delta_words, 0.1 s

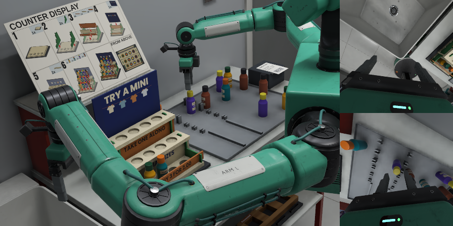R 10 808 1775, 0 100 0, 18 0 98, 43. L -283 679 980, 0 100 0, 32 0 95, 110. Base. Camera 939, -4 46 89, 100 8 0

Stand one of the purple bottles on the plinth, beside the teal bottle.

R down 9 tipaway 0 L right 0 B500500500
